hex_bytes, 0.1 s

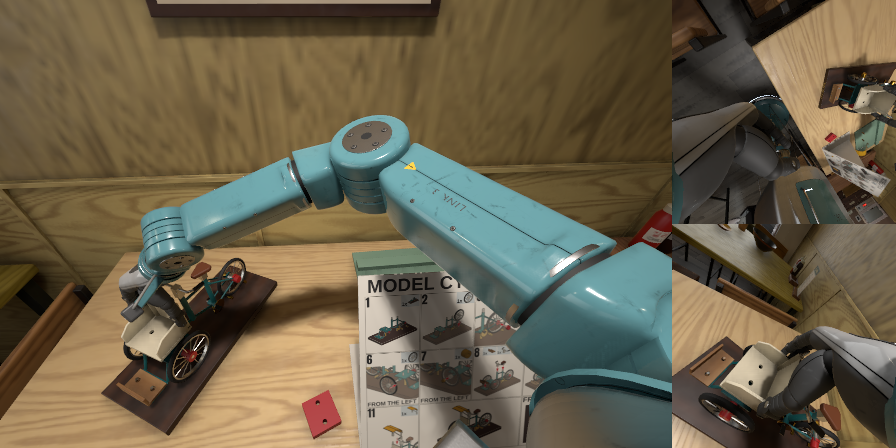R -320 443 298, -1 100 -3, -93 0 38, 80, tips 15 1 125, 24 96 126, 6 96 126. L -496 345 -24, 95 0 31, 0 -100 0, 9, tips 15 -30 124, 15 -64 126, 6 -43 74. Base. Head -36 39. Camera 592, 0 62 78, 100 0 0

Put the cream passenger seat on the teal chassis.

7FB7F782E7F87E781B52E800800800800800800800800800800800800800800800E95800800800800800800800800800800800800800800
